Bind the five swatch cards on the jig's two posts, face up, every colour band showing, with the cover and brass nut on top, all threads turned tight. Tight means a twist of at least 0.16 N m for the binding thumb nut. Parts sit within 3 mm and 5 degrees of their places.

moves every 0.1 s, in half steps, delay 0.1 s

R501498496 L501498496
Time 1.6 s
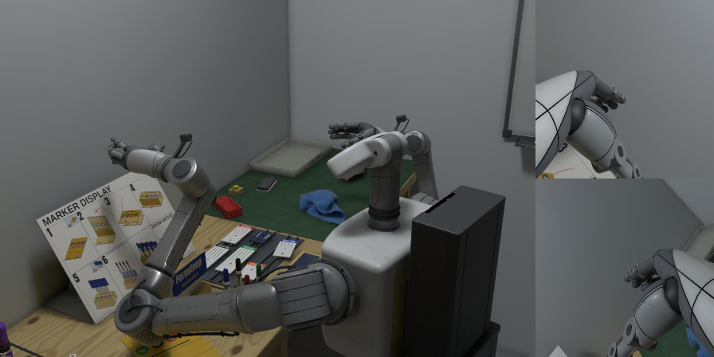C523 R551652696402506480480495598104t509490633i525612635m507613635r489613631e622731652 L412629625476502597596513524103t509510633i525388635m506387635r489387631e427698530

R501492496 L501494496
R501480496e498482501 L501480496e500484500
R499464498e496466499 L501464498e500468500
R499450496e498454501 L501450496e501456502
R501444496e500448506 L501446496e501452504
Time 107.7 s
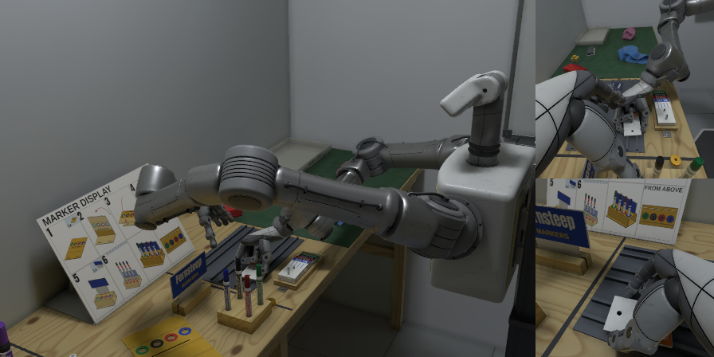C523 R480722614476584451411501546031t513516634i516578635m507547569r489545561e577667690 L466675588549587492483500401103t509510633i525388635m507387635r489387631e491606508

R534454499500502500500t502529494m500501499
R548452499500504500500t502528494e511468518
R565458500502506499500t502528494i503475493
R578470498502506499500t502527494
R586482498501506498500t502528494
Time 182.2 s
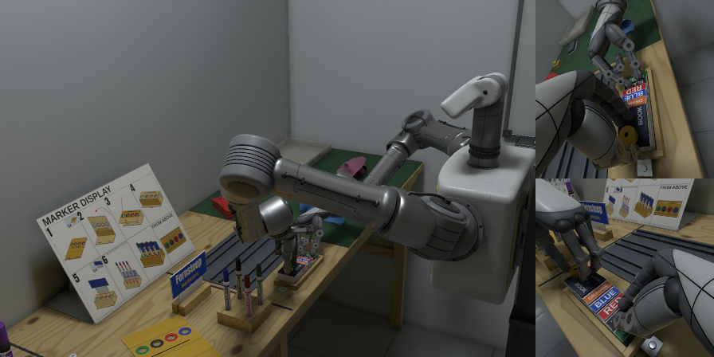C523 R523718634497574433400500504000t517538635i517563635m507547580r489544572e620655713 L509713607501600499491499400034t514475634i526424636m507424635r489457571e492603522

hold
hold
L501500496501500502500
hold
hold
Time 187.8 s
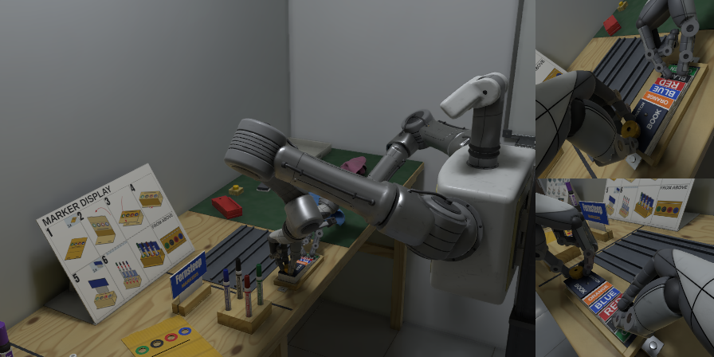C523 R523718633497574433400500504000t517539635i518561635m507547580r489544572e620655713 L507714606499600500551501414014t516466633i526432636m506439633r489453560e493601531

Rt500499500i499504501 Lt499475490
L502498501500500500500t499475490
Ri499505501 Lt499475491m500503499
Lt499475491
Lt499475491
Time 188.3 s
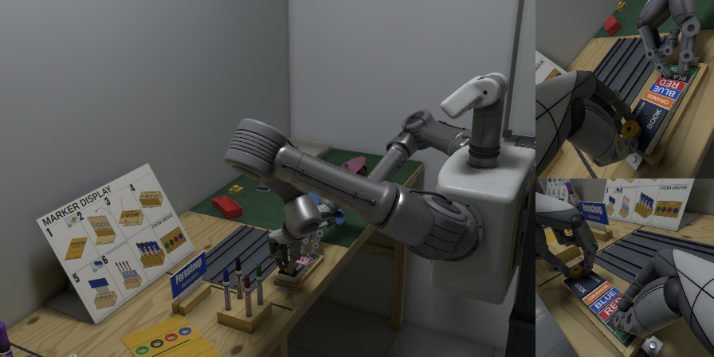C523 R523718634497574433400500504000t517539635i517562636m507547580r489544572e620655713 L507714606499600500551501414014t516466633i526432636m506439633r489453560e493601530

Rt500498500 Lt499475490
L501498498500500500500t499475490i497517494
Lt499475490m500502499
Ri499504501 Lt499475491
Lt499475491i496518493
L501498498t499475491
Lt499475491
Lt498476490
Lt498476490i498519493
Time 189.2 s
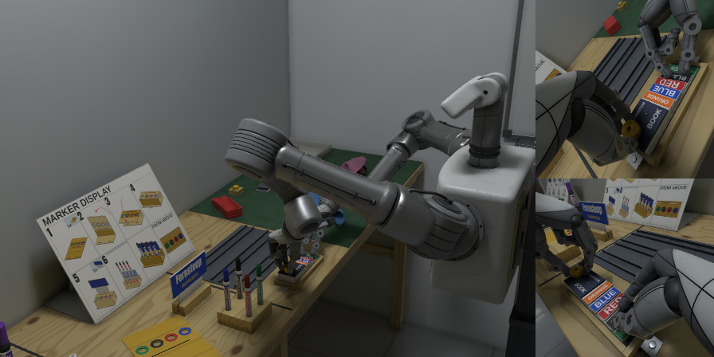C523 R523718634497574433400500504001t517538634i517563636m507547580r489544572e620655713 L507714606499600500551501414014t516465633i526431636m506438633r489453560e493601530

Lt498478492i498517494
Lt499490497i499508498m500501500
Lt500500501i499500500m500499500
Lt500501500i499499500
Li499499500m500499500
Lt500500499i499499500m500499500
Lt500501500i500498500m500498500
Lt499505499i500494499m500492500r500501502
Lt499507500m500489501r500502505
Lt499505500i500497499r500501506
Lr500501506
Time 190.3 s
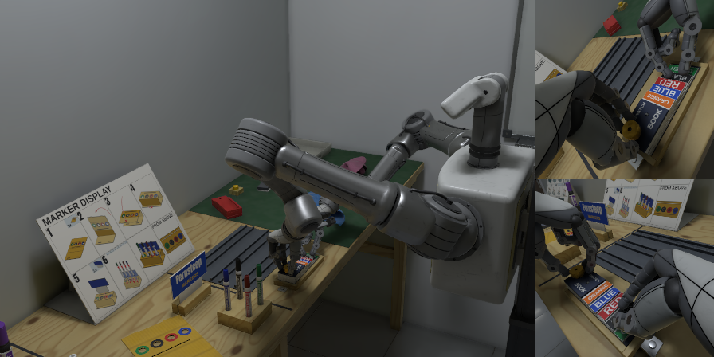C523 R523718634497574433400499504001t517538634i517563636m507547580r489544572e620655713 L507714606499600500551501414028t515472633i525425635m506430634r489454562e493601530

Rt500499501 Lm501498501r500501505
Lt500500501i500500501r500502504
Ri499504500 Lr500501503
hold
Lr500500501
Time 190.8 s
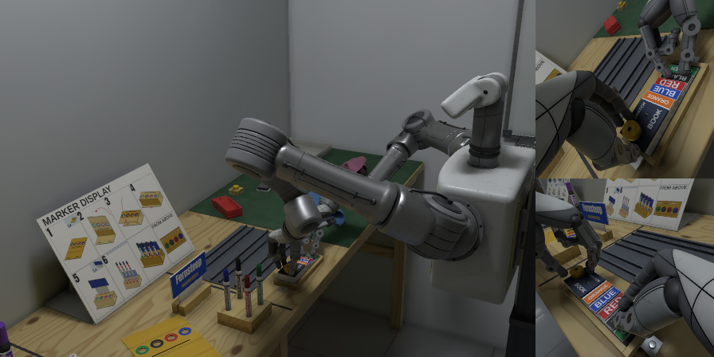C523 R523718634497574433400500504000t517539635i517563636m507547580r489544572e620655713 L507714606499600500551501414034t514474634i525424636m507425635r489456570e494601530

Ri500502500 L508500502
Ri500501501 L518500509499502496500t500499500i500502500m500501500
Rt500499500 L518500509t501495500i500506500m500504500
Ri500500501 L507498504t501492500i500509500m500508500
Lt502490500i500507500m500510500
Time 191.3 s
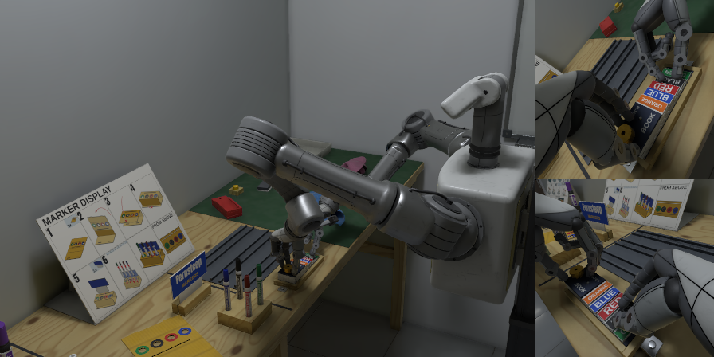C523 R523718634497574433400500504001t517538635i517565636m507547580r489544572e620655713 L509714608501600500551499414031t515473634i525426636m507426635r489456571e494601532

Rt500499500i499500500 Lt501495500i500507500m500505500
Lt500498499i500502499m500502499
Ri499500500 Lt501486495i499507497m499507496r500500498
Lt503475490i498511495m499513493r500500497
Rt500499500 Lt503470488i498512495m499516493r500500497
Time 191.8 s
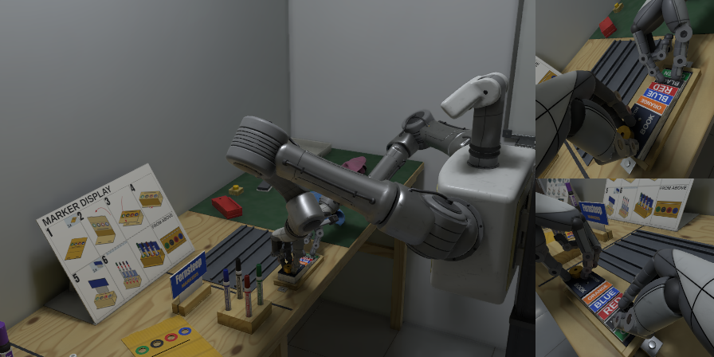C523 R523718634497574433400499504001t516538634i517564636m507547580r489544572e620655713 L510714608501600500551499414017t516467634i525436635m507430636r489456571e494601532

L501498498502510501500t503472489m499516493r500500497
Ri500499500 L500498500502526501500t502473489i499507498m499517493r500500497
L498498499500534500500t502473489r500500497
L498498499500536500500t502473489i499504499r500500497
L498498499500538500500t502473489r500499497
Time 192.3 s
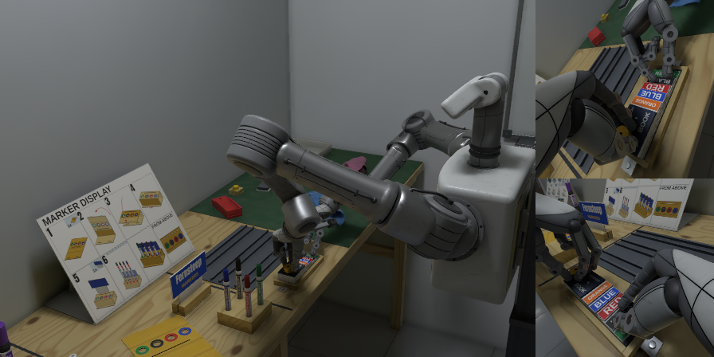C523 R523718634497574433400499504000t517538634i517563636m507547580r489544572e620655713 L510714608501600500537499407010t516464633i524443633m507431635r489456566e495599531

Rt500499500 L496498501502538501500t502474490m499517493r500499497
L496498501502528501500t501475489i500502499m499517492r500499497
Lt501475490m499517492r500499498
Lt501477491i500503499m499516493
Lt500478491r500498499
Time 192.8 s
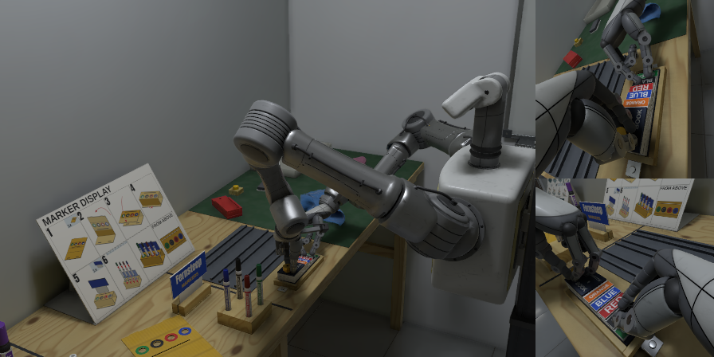C523 R523718634497574433400500504000t517540634i517562636m507547580r489544572e620655713 L511714608501600500512500401006t517461632i524446631m507432635r489455561e498594534

Lt500478491
Rt499497501 Lt500478491
L493500502500508500500t500478491
L494500500500520500500t500478491
Ri500501499 L493498502501526502500t500478491
L493498502501528502500t499478491
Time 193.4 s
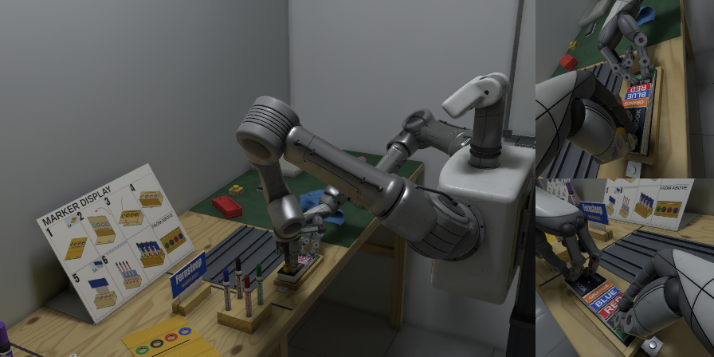C523 R523718634497574433400500504000t517539634i517562636m507547580r489544572e619655713 L511714608502600500505500400004t517461633i524448631m506432635r489453560e499592537

Ri500501500 L493500502499530502500t499478491m500515493
Rt499496502 L491500502500528500500t499479492
L491500504502520501500t499479491
L491500504t498479491i500500499
Rt499495501i500499500 Lt502475490i499503499m499514495
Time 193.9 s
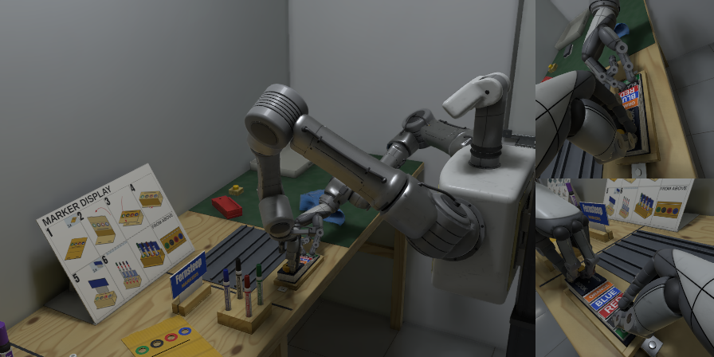C523 R523717634497574433400500504000t517540634i517563636m507547580r489544572e619654713 L511714607502600500481500402002t517460632i524448631m507435634r489453560e503589543

Lt502475490
Rt499494501 L498500499500500500500t502475490m499514494
Lt502475490i499505499m499515494
Lt502476490i499506498
Rt499494501 Lt502478490i499508497m499515494
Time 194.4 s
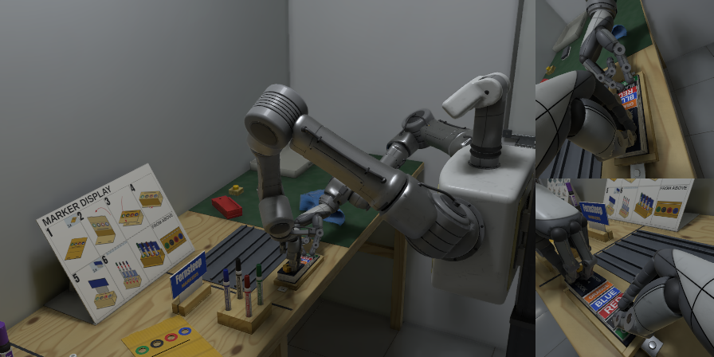C523 R523718634497574433400500504000t517539634i517562636m507547580r489544572e619654713 L512714607502600500480500402000t518455631i524445633m507437634r489453560e503589543

Lt502479490i499510496
L501500498500500500500t502478490
Lt502478490i498510496m499514493
Lm499514493
L498498493t504481490
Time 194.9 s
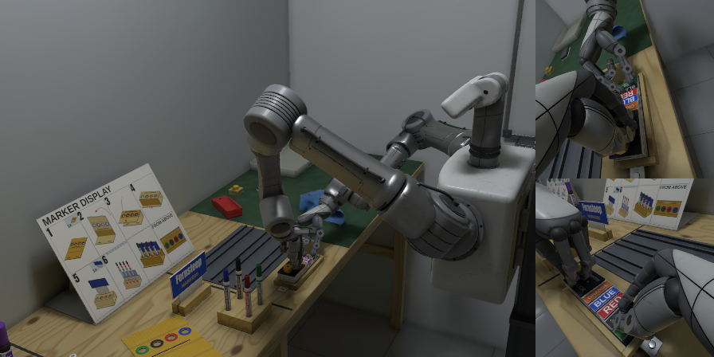C523 R523718634497574433400500504003t516535635i517562636m507547580r489544572e620655713 L512714608503600499480500402000t519451631i525443634m507441634r489453560e503589544

Rt500500501 Lm498512494
Rt501503500i500501500 Lt504482489
Rt501504499 Li498511495
Rt501505499 Lt503485491i498509496m498511495
Rt501505498i499500500 Lt500499497i500499500m499502498r500502504
Rt501505499 Lt497519502i501484502m499489500r500501507
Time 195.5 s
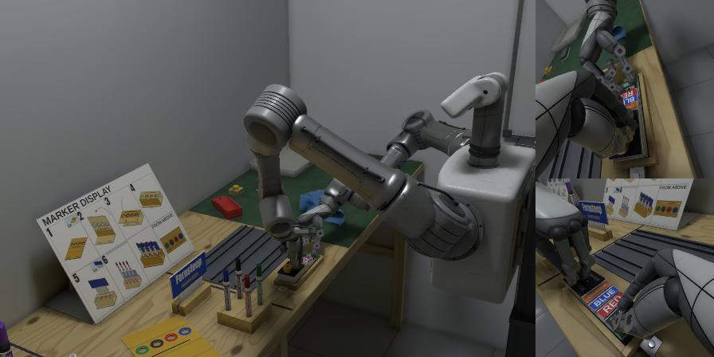C523 R523718634497574433400500504004t516536635i517563636m507547580r489544572e620655713 L512714608503600500480500402000t519450630i526443634m507441634r489453560e503589543

Lt495528503i502480502m500483501r500503509
Rt501504499 Lt495528505i502481502m500483502r500501506
Lt495527504i500488500m500491501r500502505
Lt498509502i499496500
Lt500499501i498498500
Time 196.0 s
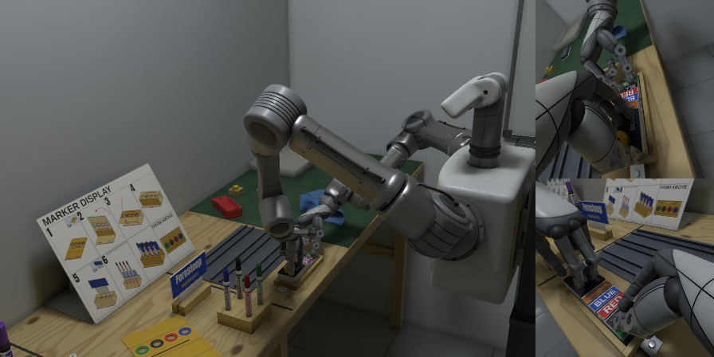C523 R523718634497574433400500504001t516538634i517563636m507547580r489544572e620655713 L512714607502600500480500402043t513481633i527421636m507423635r489456571e503588543

L498498499499494502500t501494500i499503499m500501500
L490498499501482502500t501494500i499503499
L484500499501472502500i500503499
L488500497499466502500
L495498496500466500500t500498500i500501500
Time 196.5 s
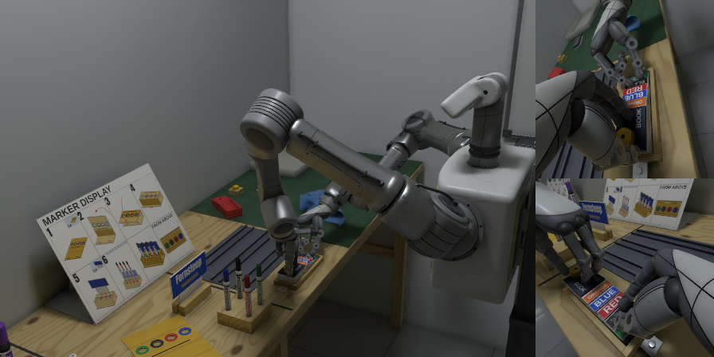C523 R523718634497574433400500504000t517539634i517563636m507547580r489544572e620655713 L509714608501600500495500400036t514476634i526423635m507424635r489457572e501590540

L497498495500466500500
L497500495500466500500t500499500
L497500495500466500500
L499500496500466500500
L501498498502466501500
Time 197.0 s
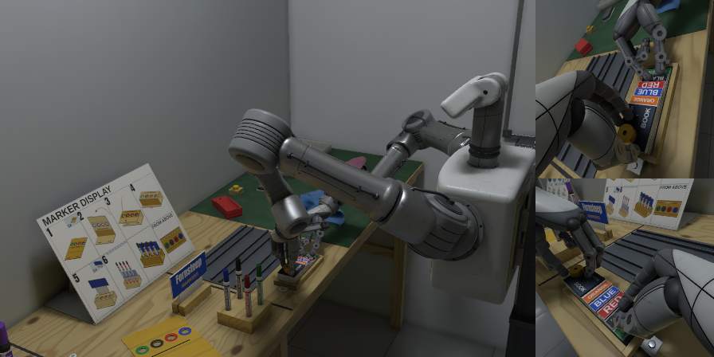C523 R523718634497574433400500504000t517539634i517563636m507547580r489544572e620655713 L508714607501600499527499404034t514474634i526424635m507424635r489457572e496597531

L501498498502466501500
L501498498499466502500
L502500499499466502500
L502500499500466500500
L501500498500472500500
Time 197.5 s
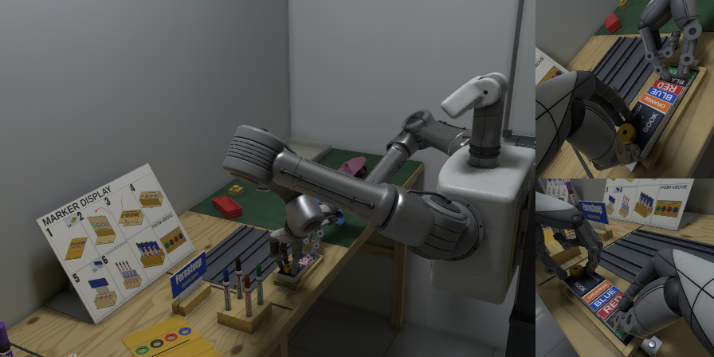C523 R523718634497574433400500504000t517539634i517563636m507547580r489544572e620655713 L508714607501600500557500418034t514474634i526424635m507424635r489457572e492604529

L501500496500486500500
Rt500502500 L503500497500496500500
hold
L501498498
Lt500498500i500502500m500503500
Rt500501500 Lt501494500i500505500m500506500
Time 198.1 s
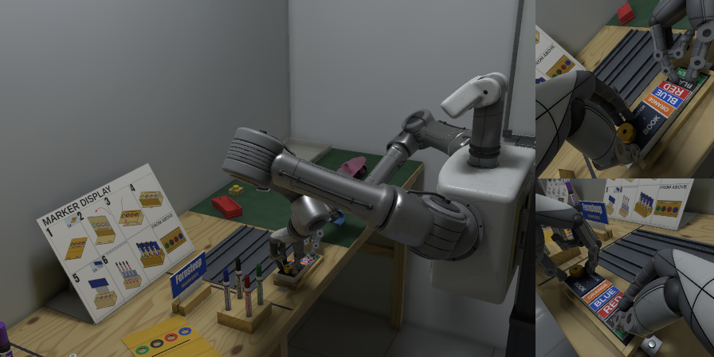C523 R523718634497574433400500504000t517539634i517563636m507547580r489544572e620655713 L508714607501600500565499424034t514474634i526424635m507424635r489457572e492605531

Lt501491500i500508500m500509500
Lt502490500i500510500m500510500
Lt501497500i500504500m500505500
Lt500502500i500505500m500499499
Lt501490497i499503499m499506497r500500499
Rt500501499 Lt502478493i498509497m499512495r500500497
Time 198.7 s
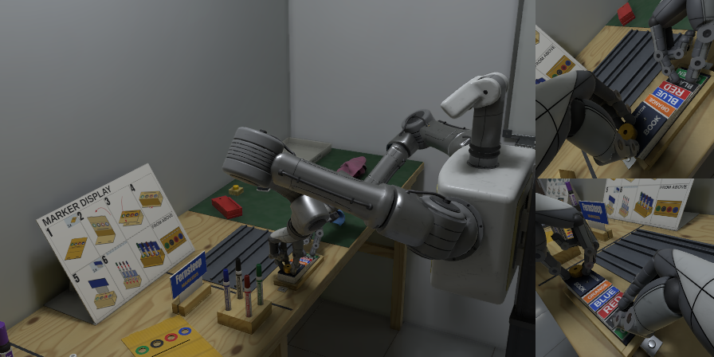C523 R523718634497574433400500504000t517539635i517563636m507547580r489544572e620655713 L508714607501600500565499424021t515469635i526433636m507431636r489457572e492605531

Lt503473491i498510496m499514495
Lt502478493i499509497m500512496r500500497
L501500498500506500500t502479493m500512495r500500497
Rt500501500 L501500498500520500500t502479493r500500497e504490495
L501498498500532500500t502479493r500500497
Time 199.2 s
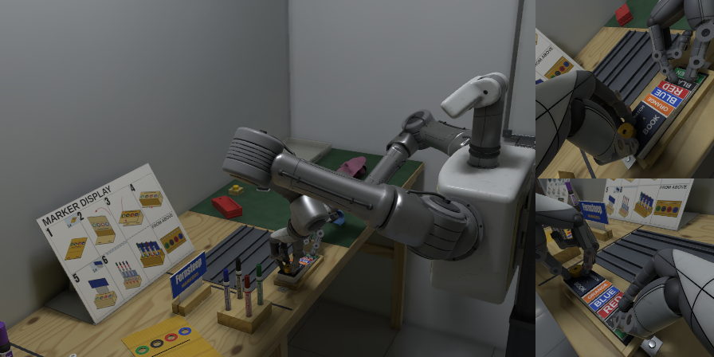C523 R523718634497574433400500504000t517538634i517563636m507547580r489544572e620655713 L508714607501600500562499421017t516466634i526435635m507432635r489457567e492605531

L501498498500536500500t502476491i498509496m499514494r500500497
L501498498502538501500t502473490i498511496m499515494r500499497
L499500498502538501500t503470488i497512496m499516493r500499497
L501498498500532500500t503470488
Rt500501500 L502498501500518500500t503470488i497513495r500499498
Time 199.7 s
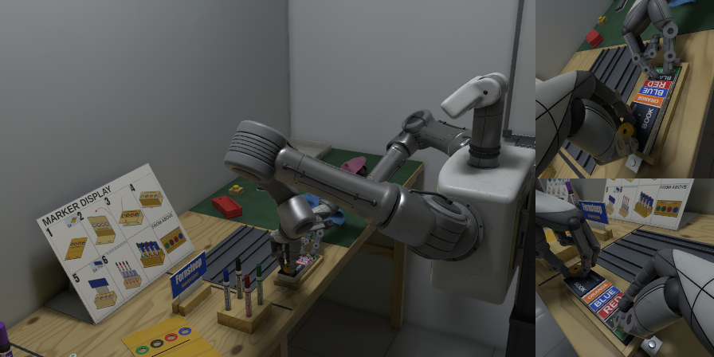C523 R523718634497574433400500504000t517538634i517563636m507547580r489544572e620655713 L508714607500600500533500406016t516466634i526434635m506433635r489456562e493601528

Lt503471488
L501498498501502498500t502470488m501514494r500498499
Lt502470488
Lt502470488
L502500501500506500500t502470488
